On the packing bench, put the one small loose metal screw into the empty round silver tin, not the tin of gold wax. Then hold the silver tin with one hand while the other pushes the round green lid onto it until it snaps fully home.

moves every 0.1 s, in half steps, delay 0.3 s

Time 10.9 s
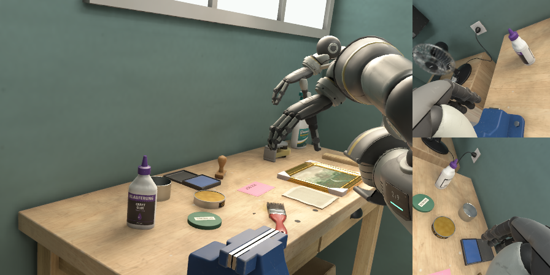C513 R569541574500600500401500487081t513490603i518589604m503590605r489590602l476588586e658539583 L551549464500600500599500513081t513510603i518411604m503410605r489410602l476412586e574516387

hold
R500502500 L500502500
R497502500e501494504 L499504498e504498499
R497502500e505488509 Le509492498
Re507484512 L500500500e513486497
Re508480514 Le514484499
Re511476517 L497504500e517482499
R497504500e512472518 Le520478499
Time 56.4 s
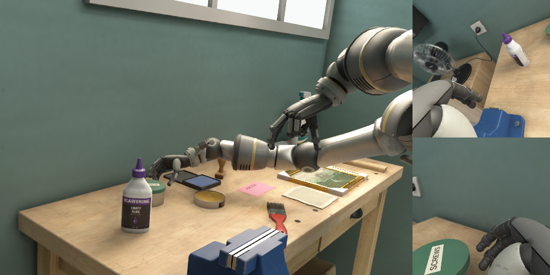C513 R473607558465563431407483531041t513505605i517568605m503549605r490555602l477556592e587582568 L551549464500600500599500513081t513511603i520411604m505411605r492466556l482467550e588500388

Rt500507500i500495500r500495500l500495500
Rt500507500i500495500r500495500l500495500
Rt500507500i500495500r500495500l500495500
Rt500507500i500495500r500496500
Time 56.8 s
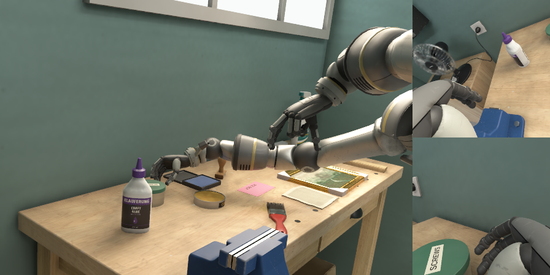C513 R473607558465563431407483531027t513512605i518562605m503543606r490549602l477550592e587582568 L551549464500600500599500513081t513511603i520411604m505411605r492466556l482467550e588500388

Rt500507500i500495500
Rt500507500i500495500
Rt499507500i500495500
Rt499506500i500494500
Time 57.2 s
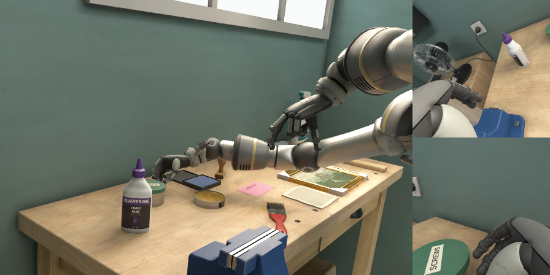C513 R473607558465563431407483531016t513520605i518556605m503542606r490543602l476544592e587582568 L551549464500600500599500513081t513511603i520411604m505411605r492466556l482467550e588500388

Rt500506500i500494500
Rt500501500i500500499m500507500r500508500l500506500
Rt500496500i500505500m500513501r500507500l500510500
Rt500491500i500510500m500515501r500509500l501510500
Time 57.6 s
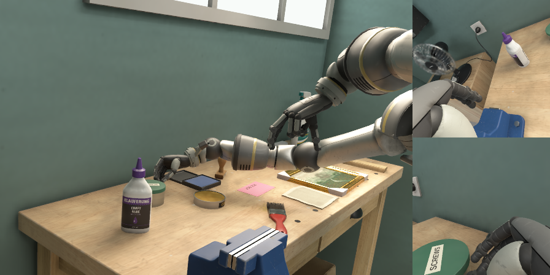C513 R473607558465563431407483531004t512529605i518549606m503542606r490542602l476544592e587582568 L551549464500600500599500513081t513511603i520411604m505411605r492466556l482467550e588500388

Rt500489500i500510500m500507499r500509500l500513500
Rt500489500i500510500m500510499r500513500l500510500
Rt500489500i500511500m500511499r500515500l500511500
Rt500489500i500512500m500512500r500510500l500513500
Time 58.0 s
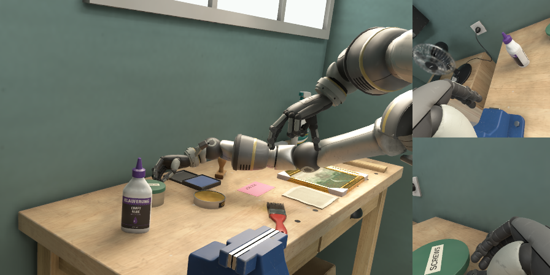C513 R473607558465563431407483531013t512527605i518552605m503553606r490550602l477552592e587582568 L551549464500600500599500513081t513511603i520411604m505411605r492466556l482467550e588500388

Rt500488500i500512500m500511500r500512500l500513500
Rt500488500i500511500m500512500r500511500l500511498
Rt500488500i500510500m500512500r500512500l500509497
Rt500489500i500508500m500512500r500511500l500508497
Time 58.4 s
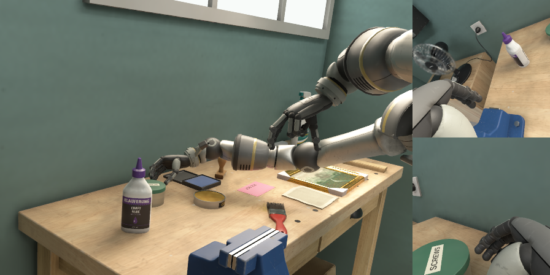C513 R473607558465563431407483531040t512513605i518566605m503566605r490565602l477567592e587582568 L551549464500600500599500513081t513511603i520411604m505411605r492466556l482467550e588500388

Rt500489499i500509500m500511500r500512500l500507497
Rt500490497i500512498m500511499r500512499l500507496
Rt500489496i500512496m500511497r500512497l500508495
Rt500489495i500511494m500511495r500510495l500512492
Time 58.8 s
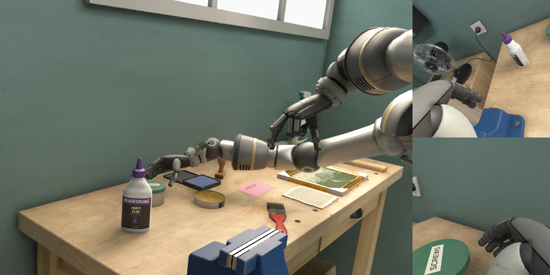C513 R473607558465563431407483531069t512498605i518579605m503580605r490580603l476581589e587582568 L551549464500600500599500513081t513511603i520411604m505411605r492466556l482467550e588500388

Rt502488493i500511493m500510494r500511493l500510493
Rt500489493i500512492m500510493r500511492l499510492
Rt498490493i500512492m500510493r500511492l499509492
Rt499491493i500508494l498509490
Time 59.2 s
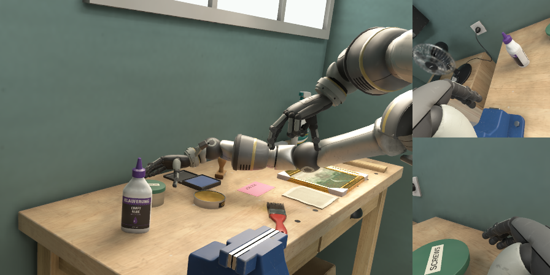C513 R473607558465563431407483531081t512485601i518593602m503594603r490595600l477589585e587582568 L551549464500600500599500513081t513511603i520411604m505411605r492466556l482467550e588500388

Ri500506495m500507495r500506495
hold
Rt500499498
R499504496t500502502i500496503m500495503r500497503l501496504
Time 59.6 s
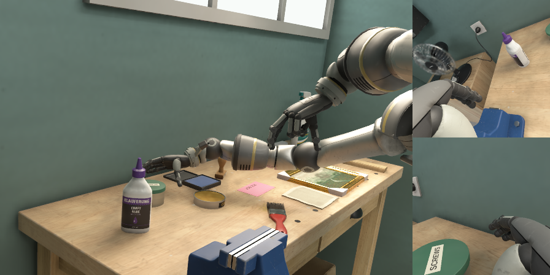C513 R473607558465563431407483531081t512472593i518607593m503606594r489607591l476601575e587582568 L551549464500600500599500513081t513511603i520411604m505411605r492466556l482467550e588500388

R495512484496500501500t500506505i500492506m500494504r500493506l501495505
R492520473490498500500t500509507i500494504m500495504r500490508l501495505
R490526465488498502500t500503503i500495504m500495504r500495504
R488524463491500502500i500496503m500495503r500496503
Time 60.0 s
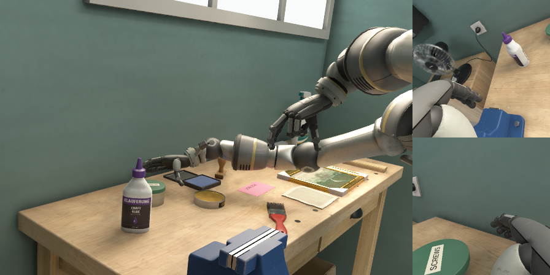C513 R473607557465563431407482531081t512470590i518609590m503610592r489610588l475602574e587582567 L551549464500600500599500513081t513511603i520411604m505411605r492466556l482467550e588500388

R489520470494500499500t500500499i500496503m500496503
R490512477497500500500t500503501
R492508481t500503502
R494504487
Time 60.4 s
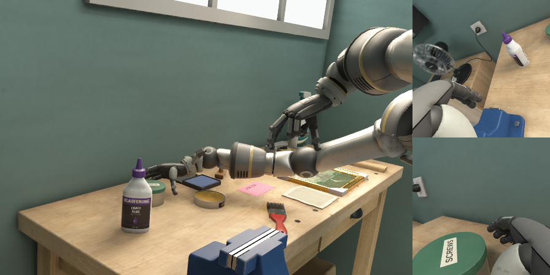C513 R471612550465558426406484532081t513476596i518602596m503602597r489602595l477596580e584585562 L551549464500600500599500513081t513511603i520411604m505411605r492466556l482467550e588500388

Rt500501501
R499502498i500498501m500498501
Rt500499499i499500500m500499500
Rt500501500i500501500
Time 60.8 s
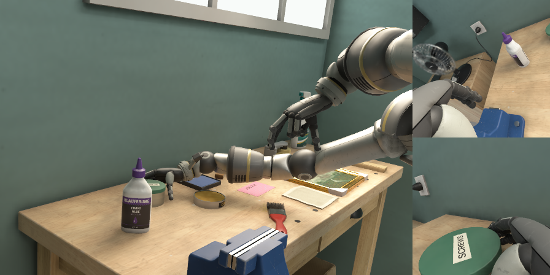C513 R469614546465557425406484532081t513478597i518599598m503600599r490600596l477596580e583586559 L551549464500600500599500513081t513511603i520411604m505411605r492466556l482467550e588500388

Rt500503502i500499501m500498502r500497502l500491506
Rt500506504i500494504m500494504r500493504
Rt500509505i500491505m500491505r500490505l500493505
Rt500510505i500494504m500495503r500495503
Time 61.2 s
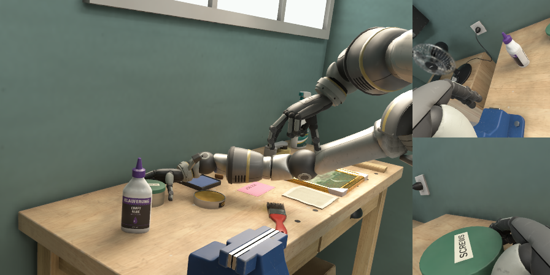C513 R469614546465557425406484532081t513479597i517599598m503599599r490600596l477596580e582586558 L551549464500600500599500513081t513511603i520411604m505411605r492466556l482467550e588500388

Rt500507503i500494503m500495502r500496502
Rt500503501i500498501m501500500r500495501l499500500
Rt500506502i500496502m500499500l500499500
R500500500t500510502i500495501m500499500
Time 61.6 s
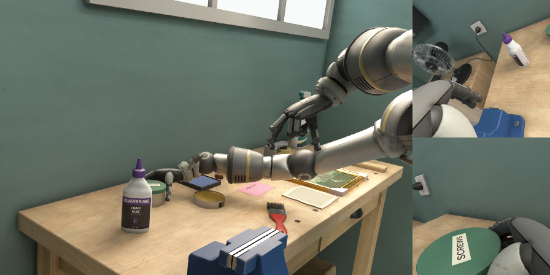C513 R469614546465557425406484532081t512487602i518592603m503592604r490592601l477586587e582586558 L551549464500600500599500513081t513511603i520411604m505411605r492466556l482467550e588500388

Rt500512502i500495501m500498500
Rt500498500i500500501m500497501r500501500l500502499
Ri500501500
Rt500494499l500501500
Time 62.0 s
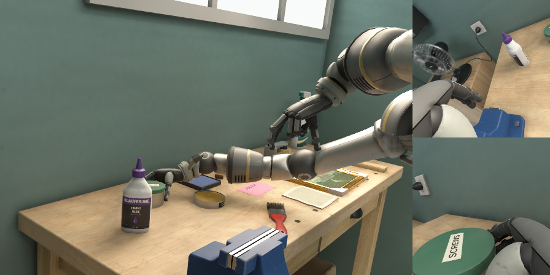C513 R469614546465557425406484532081t513493604i518588605m503590605r490587602l477585587e582586558 L551549464500600500599500513081t513511603i520411604m505411605r492466556l482467550e588500388

Ri500499501
Ri500499500
hold
Rt500501500
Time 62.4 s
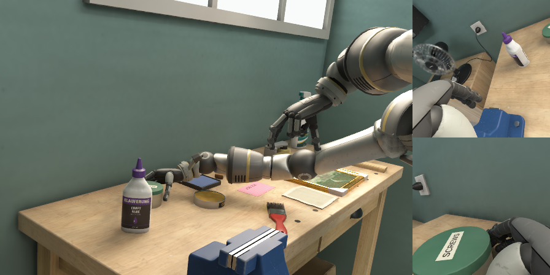C513 R469614546465557425406484532081t513491604i518588604m503587605r490588602l476587586e582586559 L551549464500600500599500513081t513511603i520411604m505411605r492466556l482467550e588500388

Ri500503499
Rt500498499i500506498m500503499r500503500l500502499 Lt500499500i500504501m500501500
R498500488500498500500t500494497i500509496m500507498r500506498l500506496 Lt500495501i500508501m500505500
R498498476499496498500t500492496i500511495m500508496r500507497 Lt500492501i500510501m500508500
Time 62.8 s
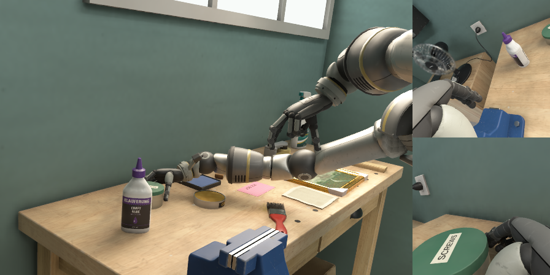C513 R469614546465557425406484532081t512491604i517584606m504587605r490588602l477587587e582586559 L551549464500600500599500513081t513511603i520411604m505411605r492466556l482467550e588500388

R501498463499494498500t500494497m500505497l500505496 Lt500490501i500510500m500510500
R508498455499492498500 L498502501t500490500i500510500m500511500
R517500453499492498500m500501500 L489510509500502500500t500490500i500510500m500511500
R525500457500494500500 L475520517500506500500t500489500i500511500m500511500
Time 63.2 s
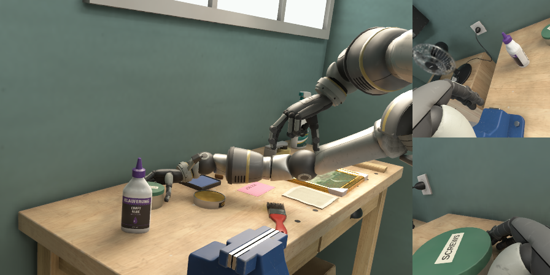C513 R469614543467557425406485530081t513487601i517590604m503593603r490593600l477591584e582586558 L551549464500600500599500513076t513506604i520419606m505415605r492466556l482467550e588500388

R530500461500494500500 L460532530500508500500t500489500i500511500m500511500
R533500458500494500500 L447542540500510500500t500488500i500511500m500511500
R533500458500492500500e526508523 L441548545500512500500t500489500i500511500m500511500
R534500460500492500500e525504521 L438548544500512500500t500490500i500506500m500511500
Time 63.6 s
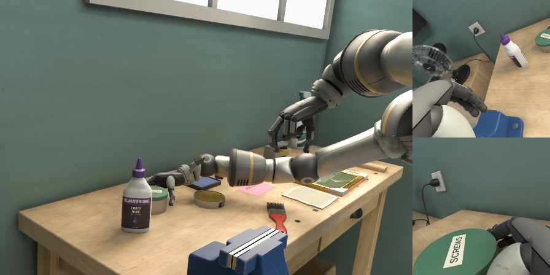C513 R472614534471557423404486526081t513483600i517593603m503596602r490596599l477591583e585589559 L549552466500600500599500511050t513493604i520432606m505429605r492466556l482467550e586501389

R536500461499494498500 L438548544501512502500t500491500i500505500m500505500
R537500463499494498500 L441548545501514502500t500497500m500505500
R538500464 L441550545501514502500t500496500
R538500464500496500500 L438548544501512502500t500497499i500503499m500503499l500500499
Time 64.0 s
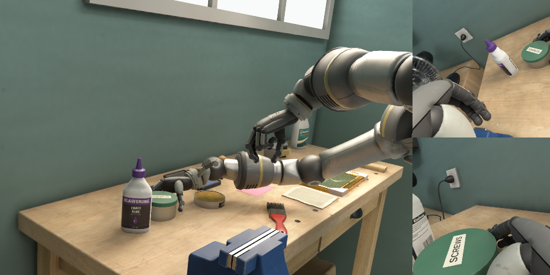C513 R480614525475557422403486521081t513483600i517593603m503596602r490596599l477591583e591591563 L536561475501600500600499503023t513480605i520445606m505443605r492466556l482467550e579508398

R539500466 L440548543500512500500t500499500i500501500m500501500
R541500468 L440548543500512500500t500499500
R541500468500498500500 L441548545501512502500
R539500466500496500500 L442550543501512502500e486566552
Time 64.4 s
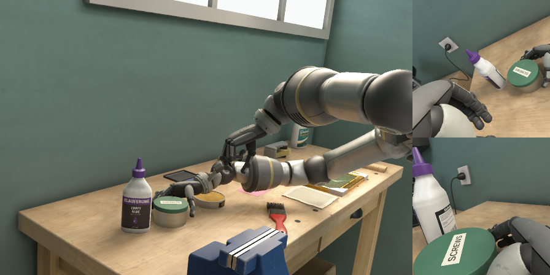C513 R488614517478557421403486518081t513483600i517593602m503596602r490596599l477592583e596592567 L523572485501600500600499493014t513474605i520448605m505448605r492466556l482467550e573517408

R535500470 L447556542500512503500e487588551
R530500473 L453564540501510502500e494596553
R525500480 L465568533500506500500e501578550
R519498485500498500500 L477566526e505560542
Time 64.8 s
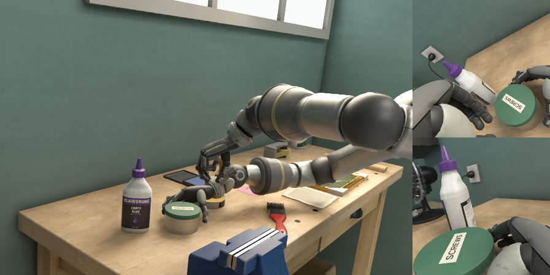C513 R497614509479557421402486516081t513483600i517593602m503596602r490596599l477592583e602593570 L510583494501600500599499484013t513473604i520448606m505448605r492466556l482467550e570529420

R511500491 L489552519501502502500e504546527
L496534511e506532513
L500516503e504516505
R502500499 Le501506502
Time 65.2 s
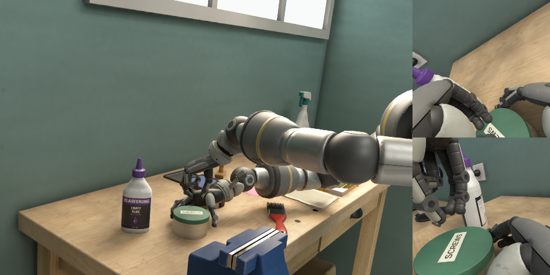C513 R503614505480557420402486515081t513483600i517594602m503596602r490596599l477592583e605595571 L502597501501600500598499479013t513473604i520448606m505448605r492466556l482467550e570546431

hold
hold
R496502495 L500502487
R491502492 L498506476
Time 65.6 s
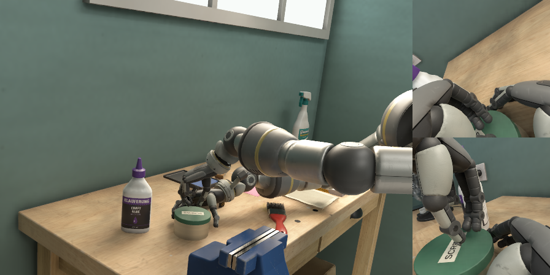C513 R503614504480557420402486515081t513483600i517594602m503596602r490596599l477593582e605595571 L502602503500600500598500478013t513473604i520448606m505448605r492466556l482467550e570550433

R491502489 L498510476
R494502489 L499510483
R498500494
L500502497
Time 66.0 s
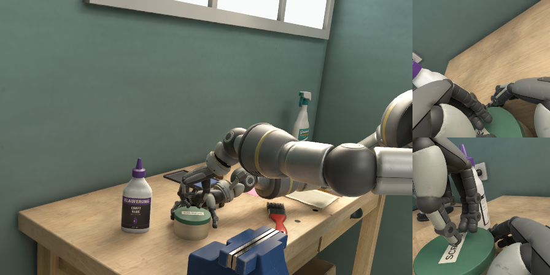C513 R502614503480557420402486515081t513483600i517594602m503596602r490596599l477593582e604596569 L501602500500600500598500478013t513473604i520448606m505448605r492466556l482467550e570551430

hold
hold
R502500499t500502501i500495502m500498501r500498501l500494504 L500502500
Rt500505503i500491503m500495503r500495503l500492505 L500506497
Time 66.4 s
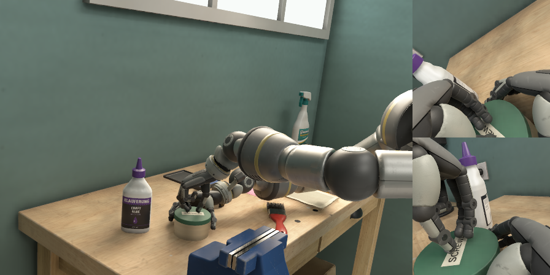C513 R501614502480557420402486515081t513483600i517594602m503596602r490596599l477593582e603596568 L501604498500600501598500478013t513473604i520448606m505448605r492466556l482467550e570551428

Rt500508504m500491503r500491503 L500506497
Rt500510504i501501500m500489502r500489502l500497502
Rt500504501i501500500m500500499r500494501 L500506500
Rt500509502i500496501m500502500r500497500 Li501499500
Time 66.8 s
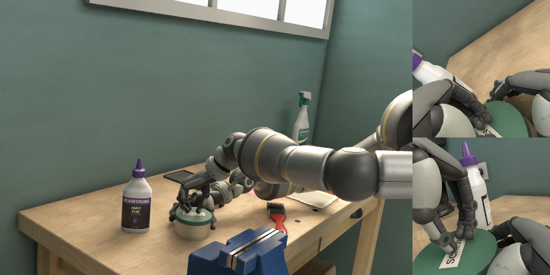C513 R501614502480557420402486515081t512485601i517588604m503594603r490594600l477587586e604596568 L502604498500600501598500478013t513473605i520448606m505448605r492466556l482467550e570552428

Rt500513502i500491502m500502500 L500508500
Rt500514503i500491503m500498501
R500500500t499516504i501491502m500497501r500499500l500499500
hold
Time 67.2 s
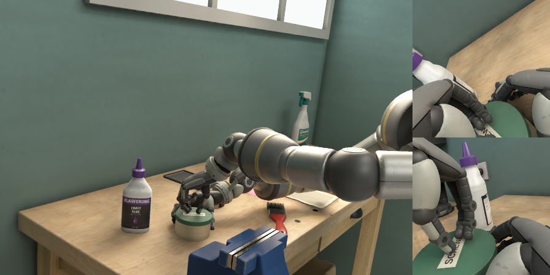C513 R502614502480557420402486515081t513488602i517587605m503589604r490584602l477584588e604596568 L502604498500600501598500478013t513474605i520448606m505448605r492466556l482467550e570552427

Rt499519504i501489500m500494500r500496500l500497501
Rr500495500l500497502
Li499499500
L500512500i499499499
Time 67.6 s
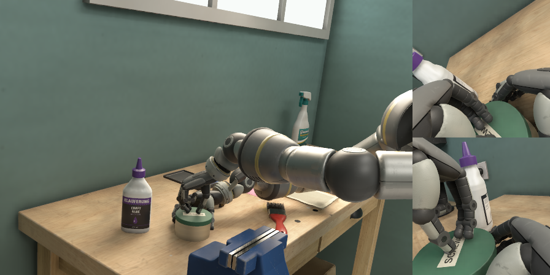C513 R502614502480557420402487515081t513490603i517584606m503586606r490583602l477582588e604596568 L502604498500600501598500478013t513473604i520448605m505448605r492466556l482467550e570552427

Rt498515503 L500516500
Rt498513503i501491502m500501501 L502520499
Rt498511503 L502526499i500500501
Rt498513503i501490502 L502530499t500499500i500498501m500501500
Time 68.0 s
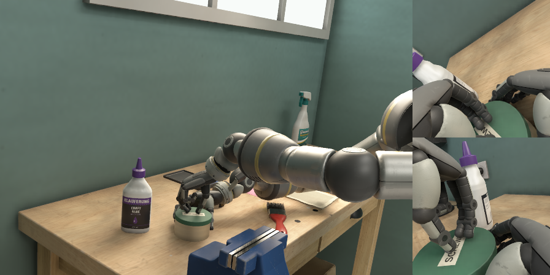C513 R502614502481557420402487515079t513491604i517583605m503581605r490578602l477580590e604596568 L501604498500600501598500478013t512473604i520447605m505448605r492466556l482467550e570552428

Rt499515503i501488502m500499500 L502532499t501493499i500501500m500503499r500500499
Rt499516503 L502534499t501488497i500504499m500506498r500500497l500500498
Ri502487502 L500536500t502487496i500505498m500507497l501500498
Rt498515503 Lt502489497m500503499
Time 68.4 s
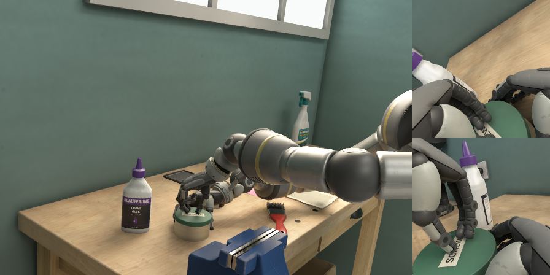C513 R502614502480557420402487515080t513491604i516584605m503583606r490578602l477579590e604596568 L501604498499600501598501478013t512473604i519447605m505447605r492466556l482467550e570552428

Lt502493498i500502499m499500500r500500498l501499498
L496534498497498500500t502505502i500497502m500494503r500500502l500500502
Rt498513502i502486502m500497500 Lt503506502r500500502l500500501
Lt503507503
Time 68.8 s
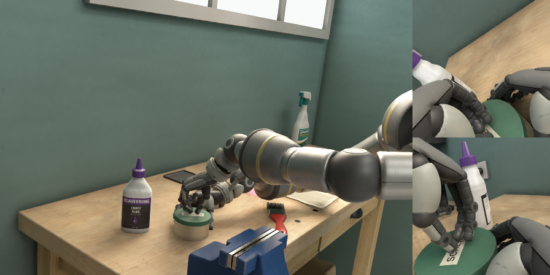C513 R502614502480557420402487515079t513493604i516585605m503583606r490578602l477579590e603596568 L502605498500600501597500478004t511469603i519451604m505454603r492467553l483467548e570552428

Lt504507503i501495502m500495502r500500501l500500501
L499540496t505508503i501493502
L499546496m500495502
Lt505509503i502493502l500500501
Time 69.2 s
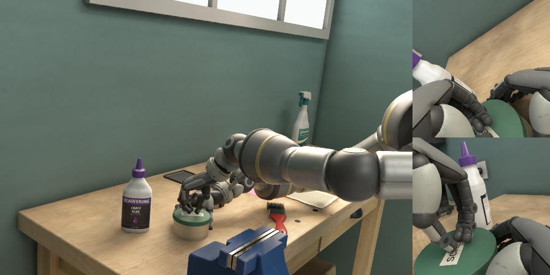C513 R502614502480557420402487515079t512492604i516585605m503583606r490578602l477579590e603596568 L502605498500600501598500478006t510470603i519452604m505451604r492467554l482467548e570552428

Li502492502m501495502
Rt498512502 Lt506510503
Lt506511503i501492502m501494502
Rt498509502i501489502m500498500 Lt506513503i501490502m500493502
Rt499503501i501496501m500499500 L500542497t506518503i501485502m500489502
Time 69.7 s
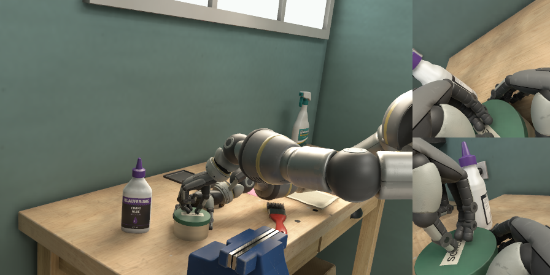C513 R502614502480557420402487515079t512493604i516585604m503583606r490578602l477579590e603596568 L502605498499600501598501478008t511470603i520451605m505449605r492467555l482467550e570552428

Rt501500500i500501500m500501500 L500536497t507520502i501484501m500487501
Rt501500500r500501500l500501500 L500530497t507522502i501484501m500488501
Rt500499500i501501500m500501500r500502500l500501499 L502522499t506522502i501486501m500491501
R498500501i501501500m500502500l500502499 L504516502t505522502i500489501
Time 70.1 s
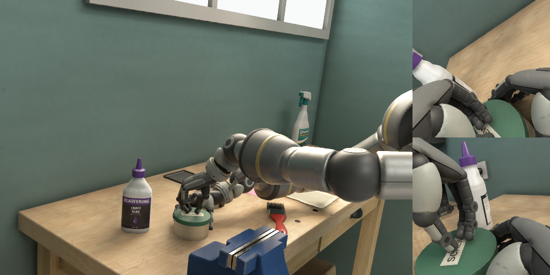C513 R502614502480557420402487515080t512492604i515585604m503583606r490578602l477579590e603596568 L501605498499600501598501478011t512471604i520448605m505447605r492467555l482467550e570552428

R498500501t500498500i501503500m500504500r500504500l500504498 L503508500t501510501i500495500
Rt501496498i501506498m500507499r500509500l500506497 L503502500t497492498i499507499m500504499l500500499
Rt501493496i501507497m500510497r500514497l500511494 L502492499t497480496i499512498m500508498r500500498l501500498
Rt500490494i501508495m500511494r500515494l499515491 L502478496t498479495i499512498m500509498
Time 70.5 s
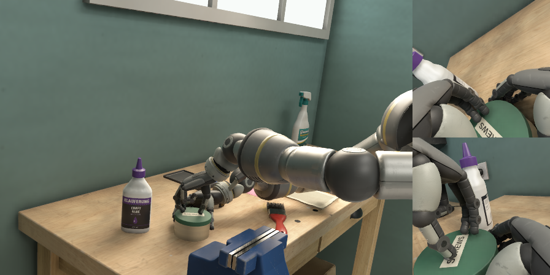C513 R502614502480557420402486515081t512489603i516587604m503584606r490580602l477579590e604596568 L501604498500600500598500479035t517482605i521434606m505436605r492467555l482467550e570552428

R500500500t500490494i501509494m501511493r500511494l498516489 L504464492r500500497l501500498
Rt499493495i501508494m501509494r500509494l499510492 L508446481t499510502i500497501m500498501r500500502l500500502
Rt500497497r500507496 L513430469i501497502m500498502r500500502l500500502
R502502499504498499500t500499499l500503497 L527428453
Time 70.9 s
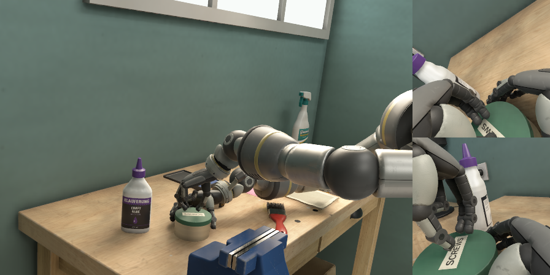C513 R502614502480557420402486515081t513482599i517595601m503595603r490594600l478589585e604596569 L502602497500600500598500479014t514469602i519443604m505442604r492467554l482467548e570550427

R502502499512496498500r500502499 L538436442t499505501
R500498497522494498500 L543442432
R500496497527494496500 L548448429
R499492496530492496500 L551452429e519480415
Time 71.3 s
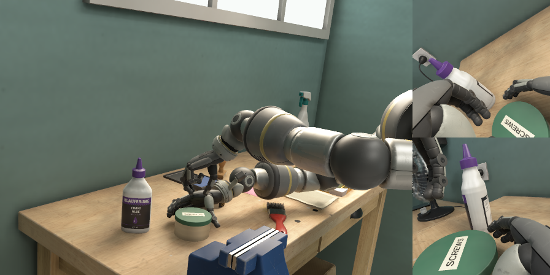C513 R502614502480558421402486514081t512475594i518603595m504603597r490604594l476599577e603596569 L505588491500600500598500479023t513478604i520442606m505442605r492467555l482467550e569542417

R501492494533492497500 L549452430
R499492493533492497500 L546454433
R499492493533490497500 L543456438
R499490493535490495500 L534468453
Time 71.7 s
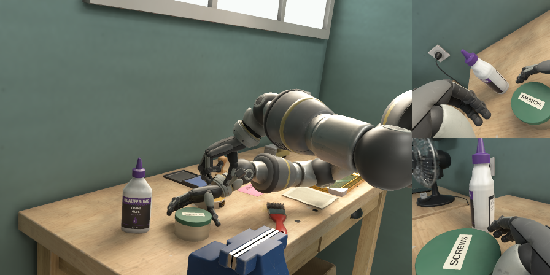C513 R502613502485572432401486507081t512475595i518603595m504604597r489604593l476600576e600593569 L515576476500600500598500479025t513480604i520442606m505442606r492467555l482467550e572536398

R498492491535492495500 L521478468
R498494488533492497500 L510490484
R498494488533490497500
R498492488533490497500
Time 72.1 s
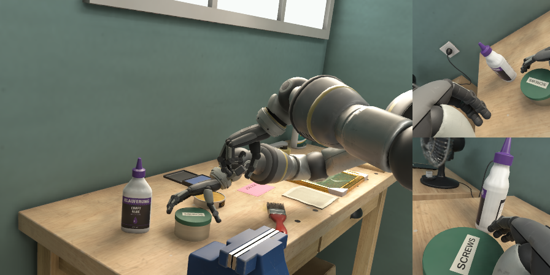C513 R502611501491587452401488496081t512475595i518603595m504604597r489604593l476600576e593589568 L524566463500600500598500479025t513480604i520442606m505442606r492467555l482467550e578531384

R498492488533492497500
R499492486533492497500
R499494486530492496500
R498496488523494497500
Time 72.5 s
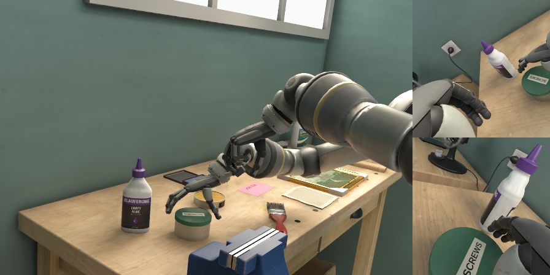C513 R502610499496597475401493487081t512475595i518603595m504604597r489604593l476600576e586585564 L526565461500600500598500479025t513480604i520442606m505442606r492467555l482467550e579531382

R499498493514496499500
R499498496507498499500
hold
hold
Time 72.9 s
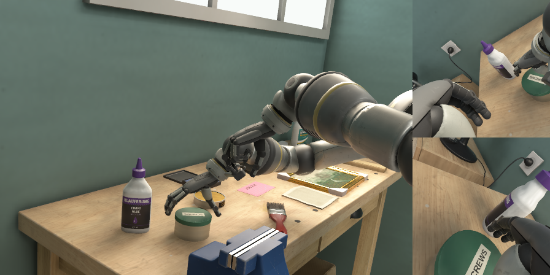C513 R502608497500600497402499481081t512475595i518603595m504604597r489604593l476600576e580582558 L526565461500600500598500479025t513480604i520442606m505442606r492467555l482467550e579531382

hold
R500502497t500503502i500498502m500496502r500496503l500497503
Rt500507505i500494505m500493505r500493505l501494506
R500502497t500510506i500491506m500490506r500490506l500491507
Rt500510505i500489506m500489506r500489506l500490507
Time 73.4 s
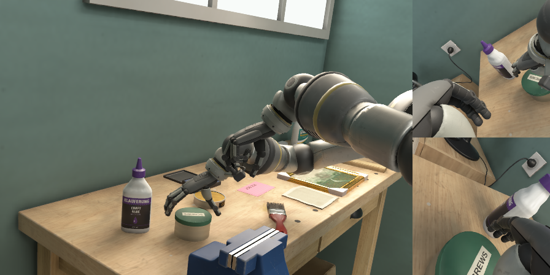C513 R502608497500600500402500480081t512475595i518603595m504604597r490604593l476600576e578581557 L526565461500600500598500479025t513480604i520442606m505442606r492467555l482467550e579531382

Rt500507503i500489505m500488504r500489504l500491506
Rt500505503i500495503m500495503r500496502l500496503
Rt500499500i500501500m500502500r500497501l500498502
Rt500500499i500500499m500501499
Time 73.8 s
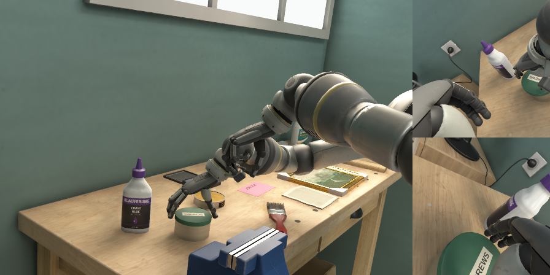C513 R502608496500600500402500480081t512484600i518594601m504594603r490594600l476591583e578581557 L526565461500600500598500479025t513480604i520442606m505442606r492467555l482467550e579531382

Rt501506501i500495501m500498500
Rt501510502
Rt501505501i500500499m500499500
Rt501504502i500501499
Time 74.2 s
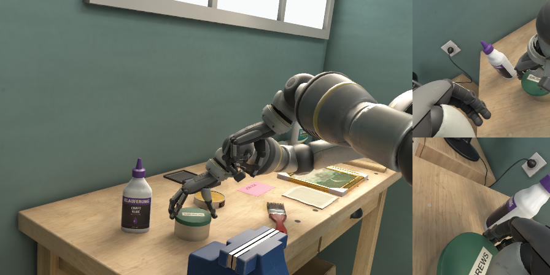C513 R502608496500600500402500480081t512483601i518592603m504591605r490588602l476586587e578581557 L526565461500600500598500479025t513480604i520442606m505442606r492467555l482467550e579531382

Ri500501499m500501500
Rt501505503
R500500500
R500494500
R500488500
